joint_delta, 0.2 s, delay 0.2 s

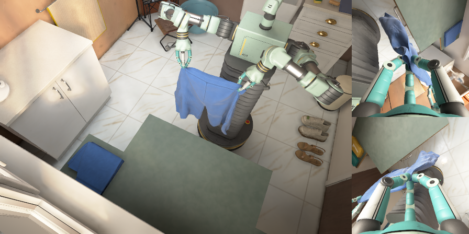R joints 123 76 -90 125 -105 105 -6, 398 -317 1266, 35 25 -90, -83 -37 -43, 2, tips 0 -7 147, 5 8 147, -10 5 147. L joints 107 29 -72 125 -114 103 68, 401 16 1265, 28 -34 -90, 96 4 28, 0, tips 0 9 148, 6 -6 149, -4 -6 148. Torso joints 475. Base. Camera 1174 40 2183, -44 -23 -87, -47 88 0

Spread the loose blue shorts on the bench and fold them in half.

R497502497504498494503539t500529478i467476466m536480468 L496501498505496498504547t500467477i462524462m534523464 B500500500
